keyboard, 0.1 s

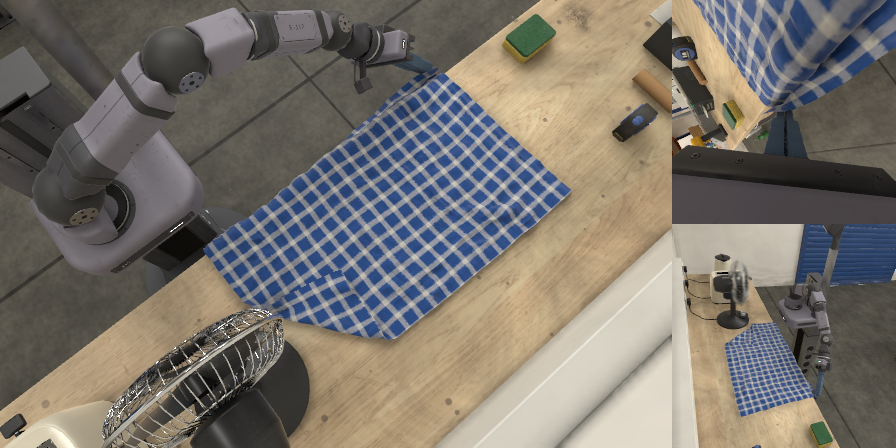R 190 929 598, 73 67 15, -67 68 30, 2. Camera 926, 0 97 26, 100 0 0

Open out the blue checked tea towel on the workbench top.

> a1 w2 z24
